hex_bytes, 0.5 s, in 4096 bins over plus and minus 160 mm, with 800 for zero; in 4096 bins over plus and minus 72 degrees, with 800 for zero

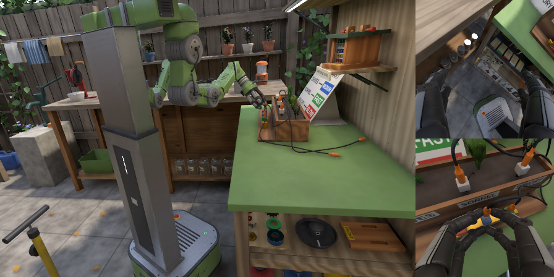R 265 340 1223, 52 75 -40, -54 -7 -84, 9, tips 19 -8 147, 18 17 147, -18 7 145, -18 -5 146. L -121 324 1595, 59 80 -1, 42 -32 -85, 126, tips 18 74 147, 18 -74 147, -18 -74 147, -18 74 147. Base. Camera 451, -4 38 92, 100 9 0

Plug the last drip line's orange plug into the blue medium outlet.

80580A806800800800FFF800800800800800800800800800800800800800800800800800800000800800800800800800800800800800800800800800800
